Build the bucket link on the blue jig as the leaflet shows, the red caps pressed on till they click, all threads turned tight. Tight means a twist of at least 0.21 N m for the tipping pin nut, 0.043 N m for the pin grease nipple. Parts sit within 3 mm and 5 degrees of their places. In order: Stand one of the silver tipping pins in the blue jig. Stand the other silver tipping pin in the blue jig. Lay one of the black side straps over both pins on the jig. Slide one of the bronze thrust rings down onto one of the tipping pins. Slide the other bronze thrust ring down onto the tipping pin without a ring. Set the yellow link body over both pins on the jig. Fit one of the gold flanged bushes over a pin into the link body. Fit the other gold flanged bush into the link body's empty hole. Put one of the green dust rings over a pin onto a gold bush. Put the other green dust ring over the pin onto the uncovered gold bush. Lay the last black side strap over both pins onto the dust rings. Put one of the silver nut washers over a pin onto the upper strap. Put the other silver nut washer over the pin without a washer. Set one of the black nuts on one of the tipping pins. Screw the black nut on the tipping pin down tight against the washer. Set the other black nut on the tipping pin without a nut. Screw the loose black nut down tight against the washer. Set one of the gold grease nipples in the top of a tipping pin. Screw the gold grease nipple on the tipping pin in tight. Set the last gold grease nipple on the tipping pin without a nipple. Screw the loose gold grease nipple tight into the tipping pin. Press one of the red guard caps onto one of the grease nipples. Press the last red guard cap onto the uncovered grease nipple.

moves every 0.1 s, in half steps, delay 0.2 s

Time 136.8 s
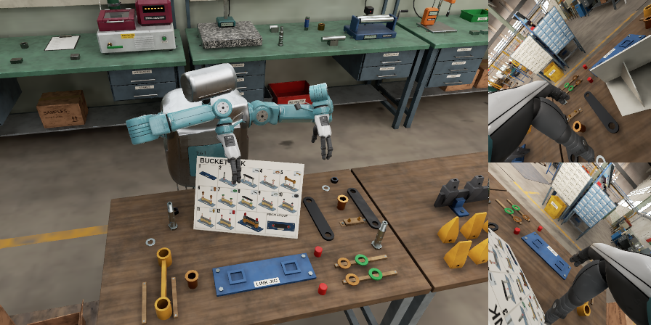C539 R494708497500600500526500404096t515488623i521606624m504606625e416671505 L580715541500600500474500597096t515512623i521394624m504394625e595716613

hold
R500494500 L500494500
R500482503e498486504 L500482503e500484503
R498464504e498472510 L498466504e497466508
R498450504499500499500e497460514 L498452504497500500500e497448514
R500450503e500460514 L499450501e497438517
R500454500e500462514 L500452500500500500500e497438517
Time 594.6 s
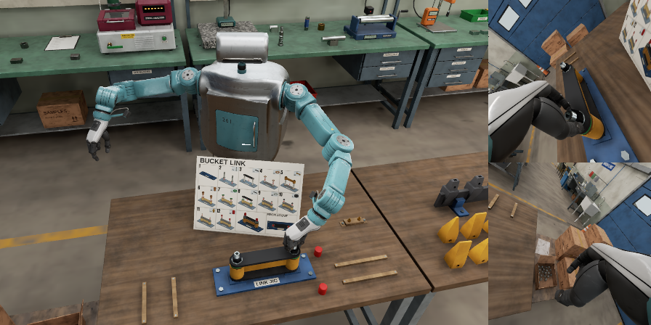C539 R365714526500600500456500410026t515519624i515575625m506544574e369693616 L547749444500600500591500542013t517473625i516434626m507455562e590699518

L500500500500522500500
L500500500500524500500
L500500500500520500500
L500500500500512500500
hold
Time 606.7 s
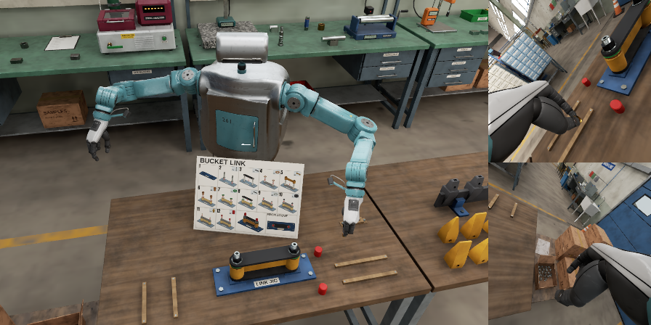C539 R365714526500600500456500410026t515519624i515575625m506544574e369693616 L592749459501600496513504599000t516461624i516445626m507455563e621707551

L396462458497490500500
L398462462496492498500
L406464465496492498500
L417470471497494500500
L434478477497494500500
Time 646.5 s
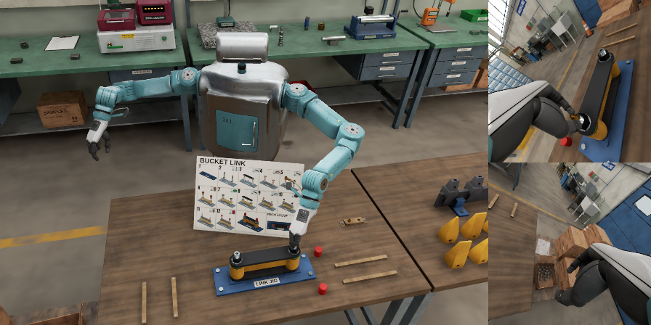C539 R365714526500600500456500410026t515519624i515575625m506544574e369693616 L548743444500600501524499597008t516469624i516437625m507455566e601690523

L500500497500396500500i499499500m499501505
L500500497500396500500e424502462
L500500500501396499500m500500502
L500500500501396499500m500500502
L499502501501400499500t499497500i500504500
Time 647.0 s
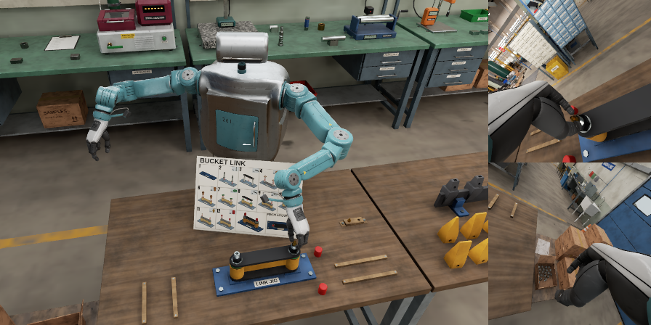C539 R365714526500600500456500410026t515519624i515575625m506544574e369692616 L547742443499600500437500578009t516470624i515436625m506457573e585691514

L500502503501412499500t499496500
L498502504501434499500i501505500
L498502504501466499500t500496500i500504500
Lt500499499i500503499
L500500500t501494499i501507498m500500498
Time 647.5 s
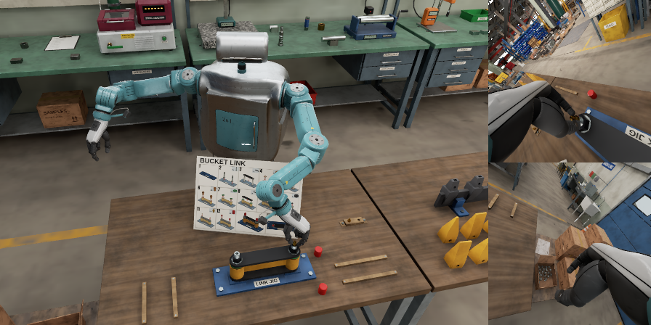C539 R365715526500600500456500410026t515519624i515575625m506544574e369692616 L547743444500600500403500523003t515466624i516440626m506457574e564692510

Lt501489497i502511496m500500497
Lt501487496i502512496m500500497
Lt501487496i502513496m500500497
Lm500500497
L500500500500518500500i502513495m500500497e525494501
L500500500500546500500i502512495m500500497
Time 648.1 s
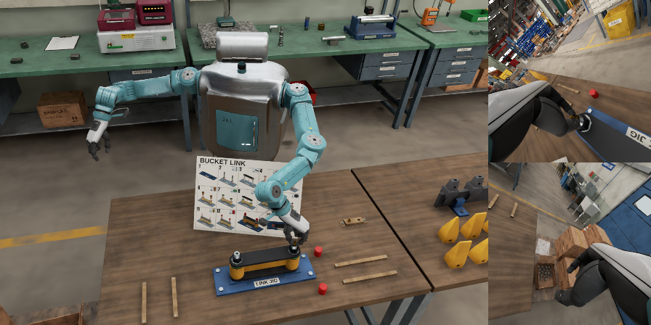C539 R365714526500600500456500410026t515519624i515575625m506544574e369692616 L547743444500600500403500522000t515464624i516443625m506457571e564692510

L500500500501572501500t501489496m500500497
L501500499501590501500m500500497
L500500500500600500500t500488496m500500497
L501500501500602500500m500500497e594492537
L504500502500602500500t499488496
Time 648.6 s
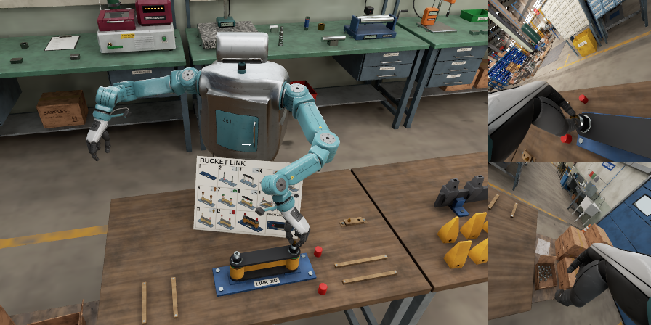C539 R365714526500600500456500410026t515519624i515575625m506544574e369693616 L547743443500600500429500571000t517464624i516444625m506456566e584692514

L504500502501602501500m500499498
L504500502501602501500t496488496
L504500502500600503500
L506500500499594501500
L510500496499588501500
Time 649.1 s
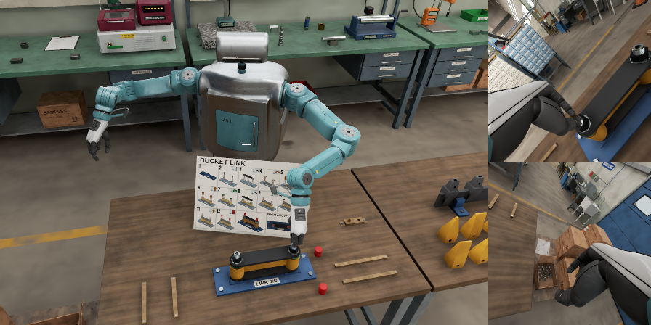C539 R365715526500600500456500410026t515519624i515575625m506544574e369693616 L546743444500600501515499599000t519462623i516444624m506455563e600691522

L510500496500586500500
L509500495500586500500t495492497i502512496
L509500495500584500500
L509500495501578501500
L507500496501570501500t498496499i501506498m500500499
